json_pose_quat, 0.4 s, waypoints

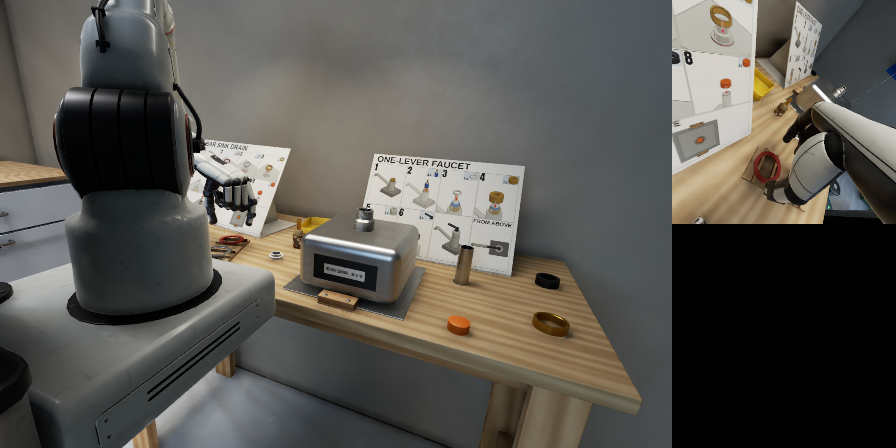R 537 285 901, 0 -3 -100, 28 -96 3, 54, tips 22 14 177, 22 118 178, 9 62 106, -14 57 94, -31 55 85. Base. Camera -199 -335 1181, 88 36 -29, 39 -92 5
{"arm": {"position": [0.537, 0.285, 0.901], "rotation": [0.014, 0.990, 0.143, -0.002], "gripper": 0.054, "thumb": [0.022, 0.014, 0.177], "index": [0.022, 0.118, 0.178], "middle": [0.009, 0.062, 0.106], "ring": [-0.014, 0.057, 0.094], "little": [-0.031, 0.055, 0.085]}, "base": [0.000, 0.000, 0.000]}

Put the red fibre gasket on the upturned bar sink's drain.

{"arm": {"position": [0.535, 0.285, 0.839], "rotation": [0.013, 0.990, 0.143, 0.000], "middle": [0.009, 0.062, 0.105], "little": [-0.030, 0.055, 0.085]}}
